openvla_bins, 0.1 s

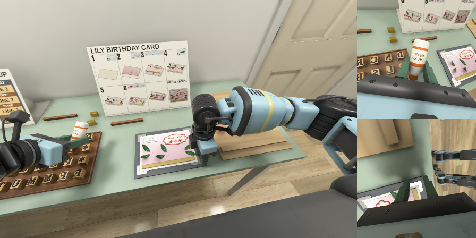R 85 140 486, 7 79 61, 20 59 -78, 36. L -321 64 432, 20 -11 97, 96 20 -18, 33. Base. Head -10 49. Camera 478, 0 -66 -76

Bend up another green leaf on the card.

126 128 128 128 128 128 84 128 128 128 128 128 128 54 128 128 128 128 128
